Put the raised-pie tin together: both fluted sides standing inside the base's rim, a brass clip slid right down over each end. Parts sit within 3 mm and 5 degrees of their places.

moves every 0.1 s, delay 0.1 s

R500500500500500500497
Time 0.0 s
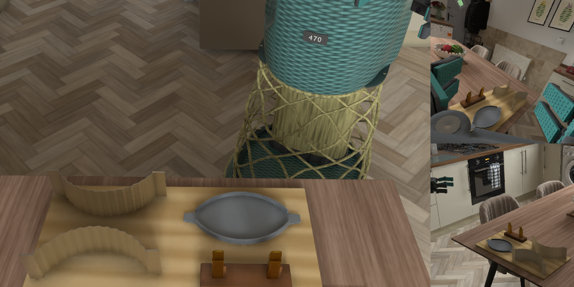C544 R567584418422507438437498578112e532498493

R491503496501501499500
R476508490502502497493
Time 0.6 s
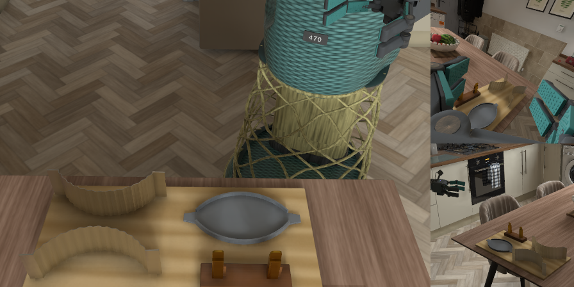C544 R547590409419519444443498582099e515501488

R451515481504505493500
R451515481504505492495
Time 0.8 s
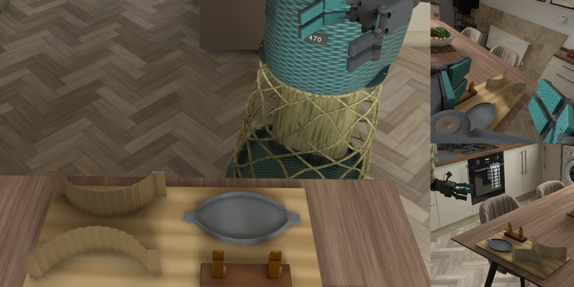C544 R536594405418525448446498584096e505503486

R451515480504504492500
R451515480504505493496
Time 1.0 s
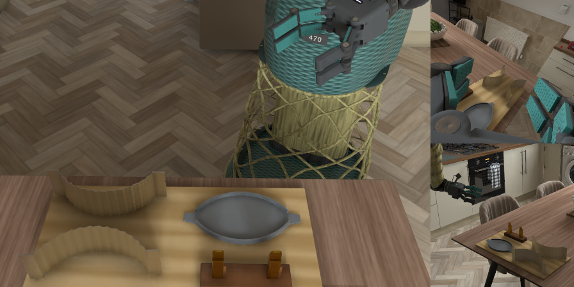C544 R525597400418531452449499586091e495505485

R452515481504505493500
R452515480504504492495
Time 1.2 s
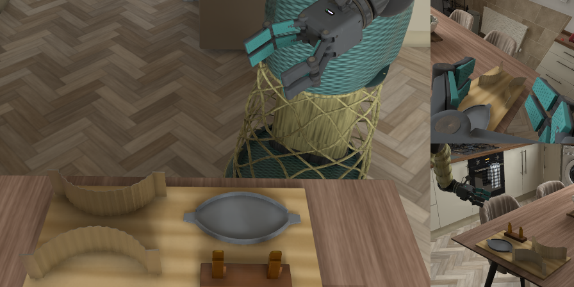C544 R514601396418537456452498588087e487508484

R451515481503504492500
R451515481503505492496
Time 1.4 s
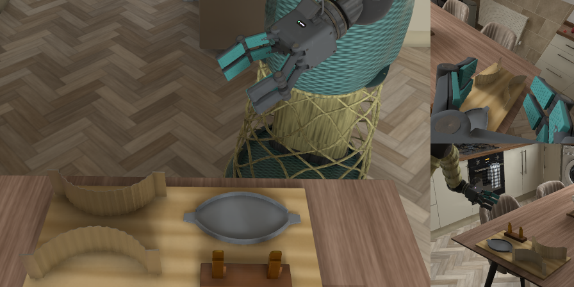C544 R503605392419543460455499589082e477512483

R452515480503505492500
R452515480503504493495
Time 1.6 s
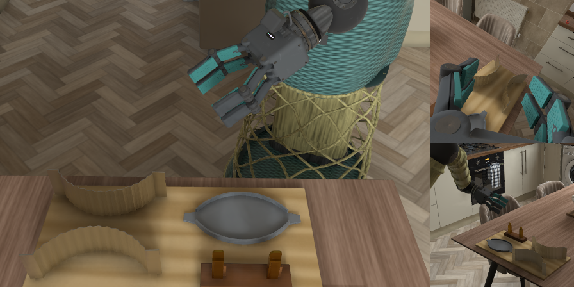C544 R493608387420550465459499591078e469516483

R451514480502504493500
R452514480502504492496
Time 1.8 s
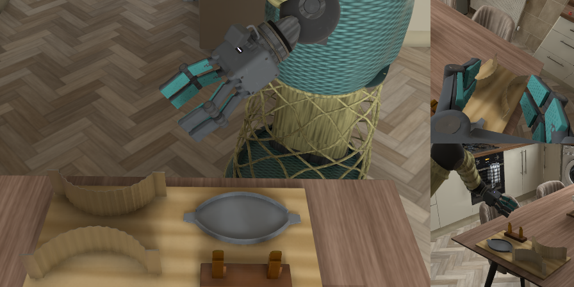C544 R482612383422554469462499593073e462521483

R452515480502504492500
R452515481502505492495
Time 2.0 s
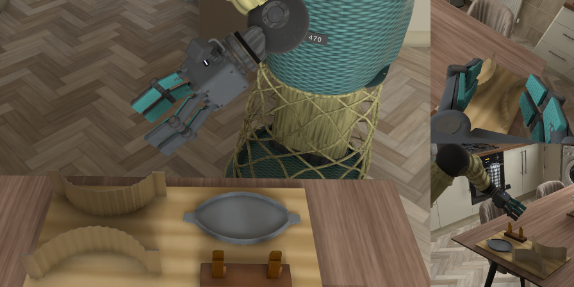C544 R471615378425560473465499594069e455525483

R452515481502505492500
R453514480502504492500e473525499
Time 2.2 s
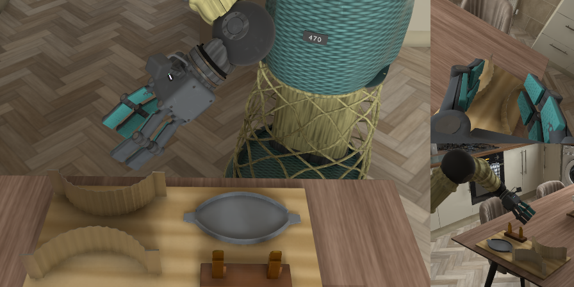C544 R460619374428565477470500595064e449530483

R458512482501503493500
R467510487501503495500
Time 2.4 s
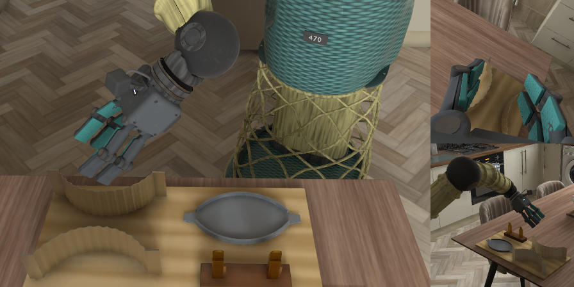C544 R450622370431570480472500596064e444536483

R481505492500502497500
R494501496500500499497
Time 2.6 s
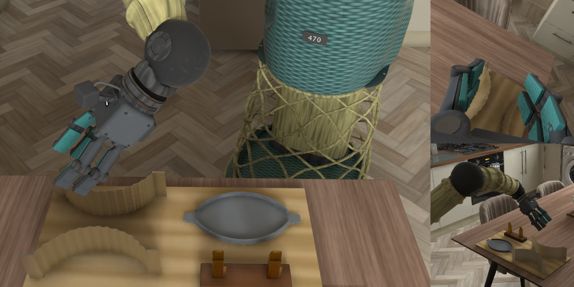C544 R445624368432572482474500597064e442538482

hold
hold
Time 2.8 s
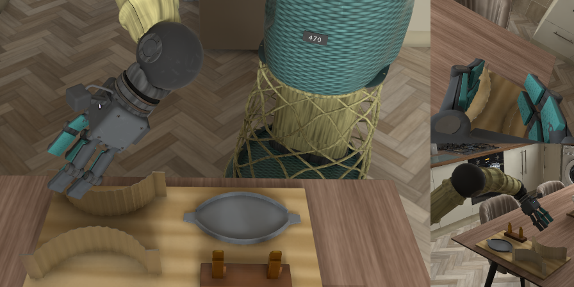C544 R445624368433572482474500597061e442538482

R501499500
hold
hold
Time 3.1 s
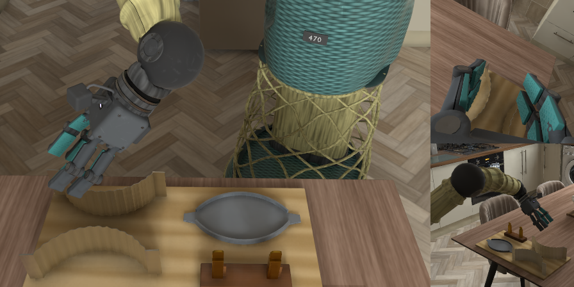C544 R445623368433572482474500596061e442538482

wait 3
R501499500
hold
hold
R500502499500500500484
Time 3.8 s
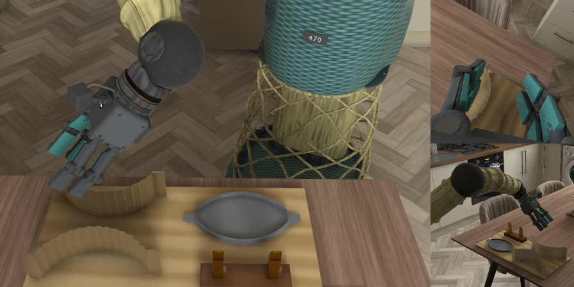C544 R445623368433571482474500596061e442538482

R497514494
R495528490500501500482
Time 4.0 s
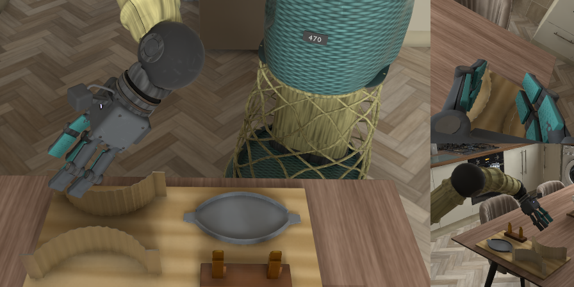C544 R445626367433572482474500596045e442539481

R495541490
R497546494
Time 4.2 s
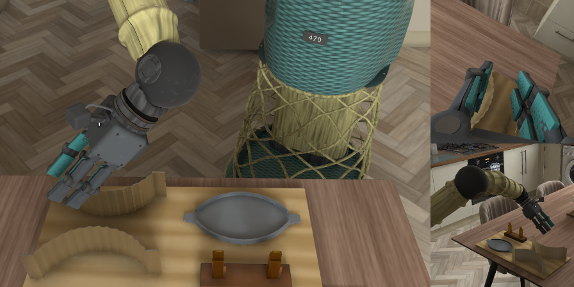C544 R444635364432572483475500597039e442543476

R500539498
R501529499
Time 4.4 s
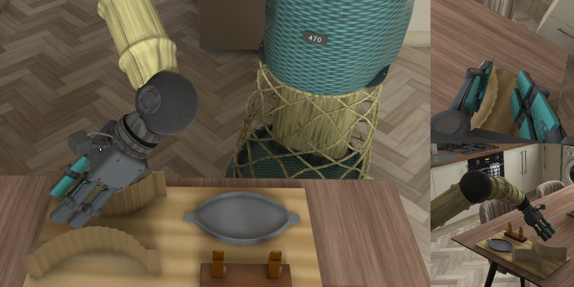C544 R443644364432572483475500597039e441547473

R500515500
hold
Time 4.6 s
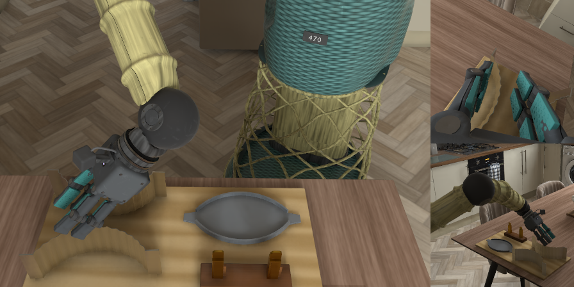C544 R443648364432571482475500597039e441549472

R501500501
hold
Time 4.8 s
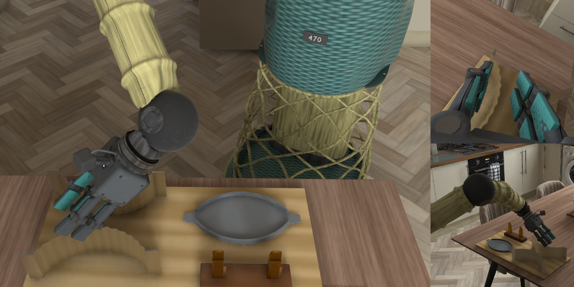C544 R443648364432571482475500597039e441549472

R501501499
R500508500
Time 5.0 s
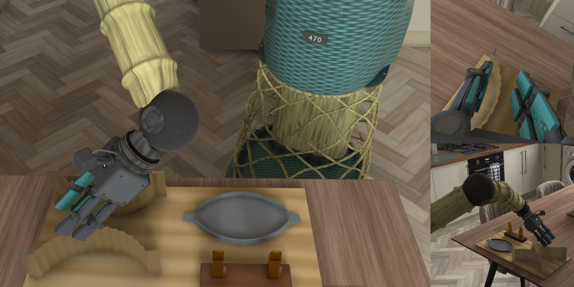C544 R443648364432571482474500597039e441549472

R500515500
R500519500
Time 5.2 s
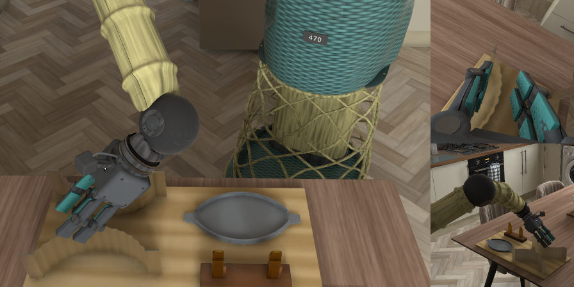C544 R443652364432572482475500597039e441551471

R500519500
R500517501
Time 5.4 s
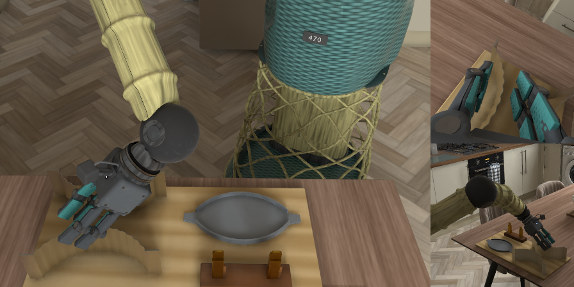C544 R443656364432571482474500597039e441553469

R500514500
R500509500500500499500
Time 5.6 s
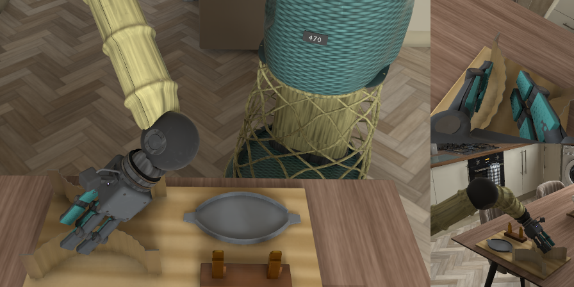C544 R443659364432571482474500597039e441554468

hold
hold
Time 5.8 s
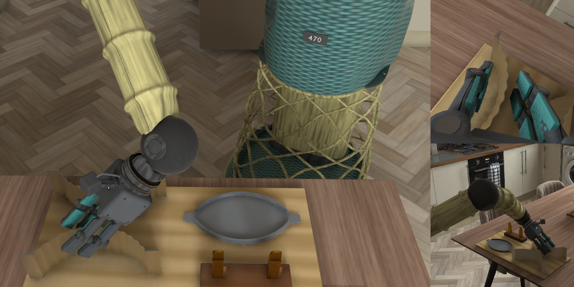C544 R443660364433572482475500597040e441555468

R501499500500500500460
hold
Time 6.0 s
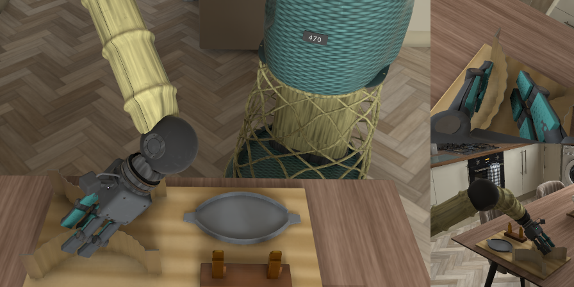C544 R443660364433572482475500597039e441555468

hold
hold
